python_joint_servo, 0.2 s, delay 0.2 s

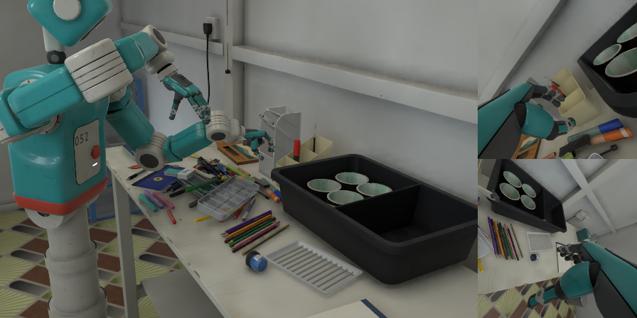R joints 117 10 -83 110 -100 98 -82, 297 48 292, 0 0 -100, 100 0 0, 63, tips 10 -8 81, 14 69 82, 3 70 83, -8 70 80, -19 69 68. L joints 17 24 2 109 -22 -78 55, 391 324 134, 38 27 -88, -49 -75 -44, 24, tips 10 -14 82, 16 -48 83, 4 -48 83, -6 -27 43, -15 -26 39. Torso joints 430. Camera 666 -821 541, -27 90 -34, 96 29 0
right.servo_j([2.050, 0.180, -1.454, 1.920, -1.753, 1.716, -1.428])
right.gripper.move(0.063)
right.move_thumb(0.010, -0.008, 0.081)
right.move_index(0.014, 0.069, 0.082)
right.move_middle(0.003, 0.070, 0.083)
right.move_ring(-0.008, 0.070, 0.080)
right.move_little(-0.019, 0.069, 0.068)
left.servo_j([0.291, 0.426, 0.034, 1.906, -0.376, -1.363, 0.964])
left.gripper.move(0.024)
left.move_thumb(0.010, -0.014, 0.082)
left.move_index(0.016, -0.048, 0.083)
left.move_middle(0.004, -0.048, 0.083)
left.move_ring(-0.006, -0.027, 0.043)
left.move_little(-0.015, -0.026, 0.039)
torso.move(0.430)

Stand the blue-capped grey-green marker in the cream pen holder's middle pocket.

right.servo_j([2.050, 0.179, -1.454, 1.919, -1.753, 1.716, -1.428])
left.servo_j([0.343, 0.483, -0.083, 1.698, -0.260, -1.284, 0.755])
left.gripper.move(0.025)
left.move_ring(-0.006, -0.027, 0.044)
left.move_little(-0.014, -0.026, 0.039)
